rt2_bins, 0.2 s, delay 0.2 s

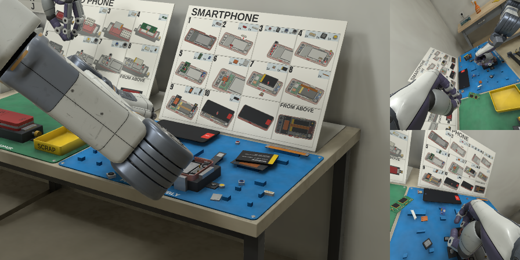R 530 -261 52, 31 7 -95, 71 -69 18, 4, tips 17 33 106, 19 60 108, 7 44 74, -10 40 66, -22 39 60. L 664 -38 227, -5 -20 -98, -3 98 -20, 0, tips 14 -39 123, 22 -48 125, 4 -49 124, -12 -51 122, -28 -53 110. Base. Camera -652 -806 561, 88 31 -36, 32 -95 -1

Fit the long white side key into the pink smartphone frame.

0 147 144 124 131 116 97 245 128 128 128 128 128 128 128 128 128 128 128 128 128 128 128 128 128 128 128 128 128 255 128 128 128 128 128 128 128 128 128 128 128 128 128 128 128 128 128 128
